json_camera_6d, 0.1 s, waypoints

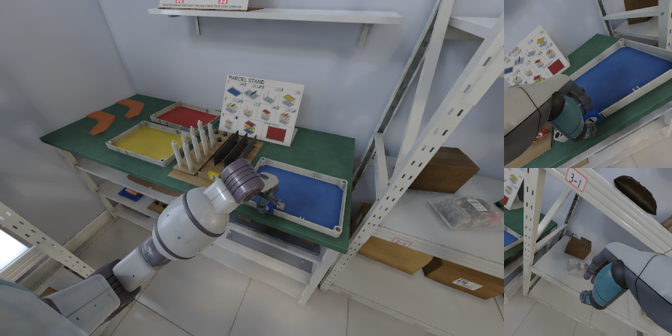R 650 74 258, 0 73 68, 39 -63 67, 28, tips 21 34 153, 30 82 155, 6 82 155. L 47 124 684, 0 72 70, -43 63 -65, 29, tips 21 -33 153, 34 -82 155, 9 -82 154. Base. Head 23 42. Camera 595, 0 -74 -67
{"right": {"position": [0.650, 0.074, 0.258], "rotation": [-0.921, -0.264, 0.285, 0.389, -0.628, 0.674], "gripper": 0.028, "thumb": [0.021, 0.034, 0.153], "index": [0.030, 0.082, 0.155], "middle": [0.006, 0.082, 0.155]}, "left": {"position": [0.047, 0.124, 0.684], "rotation": [0.903, 0.296, -0.311, -0.430, 0.630, -0.647], "gripper": 0.029, "thumb": [0.021, -0.033, 0.153], "index": [0.034, -0.082, 0.155], "middle": [0.009, -0.082, 0.154]}, "base": [0.000, 0.000, 0.000], "head": [0.396, 0.734]}

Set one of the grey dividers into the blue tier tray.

{"right": {"position": [0.650, 0.073, 0.258], "rotation": [-0.923, -0.258, 0.287, 0.386, -0.618, 0.685], "gripper": 0.028, "thumb": [0.021, 0.034, 0.153], "index": [0.030, 0.083, 0.155], "middle": [0.006, 0.081, 0.154]}, "left": {"position": [0.046, 0.111, 0.672], "rotation": [0.903, 0.296, -0.311, -0.430, 0.630, -0.647], "gripper": 0.029, "thumb": [0.021, -0.033, 0.153], "index": [0.034, -0.083, 0.155], "middle": [0.009, -0.083, 0.154]}, "base": [0.000, 0.000, 0.000], "head": [0.398, 0.734]}
